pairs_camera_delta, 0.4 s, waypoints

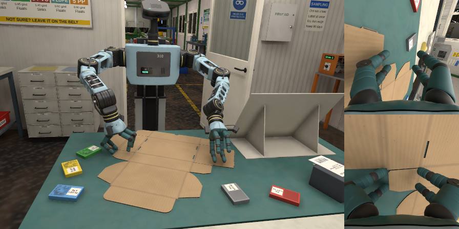R -203 146 977, 24 93 27, 95 -17 -25, 55, tips 19 -35 118, 19 36 119, -19 36 119, -19 -35 118. L 182 147 892, 3 79 -62, 6 -62 -78, 55, tips 19 39 133, 19 -32 134, -19 -32 134, -19 33 134. Base. Camera 1347, 4 -94 -34

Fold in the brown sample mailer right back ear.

R: position x=-8 y=-8 z=+27 rotation rx=+0.4 ry=-6.1 rz=-4.1 grip=+3 thumb thumb_x=+0 thumb_y=-3 thumb_z=+1 index index_x=+0 index_y=+0 index_z=+1 middle middle_x=+0 middle_y=+0 middle_z=+1 ring ring_x=+0 ring_y=-4 ring_z=+1 | L: position x=-3 y=-10 z=+69 rotation rx=+17.3 ry=-1.6 rz=+0.8 grip=+30 thumb thumb_x=+0 thumb_y=+11 thumb_z=-2 index index_x=+0 index_y=-19 index_z=-3 middle middle_x=+0 middle_y=-18 middle_z=-3 ring ring_x=+0 ring_y=+18 ring_z=-3 | base forward=+0 left=+0 turn_left=+0.0
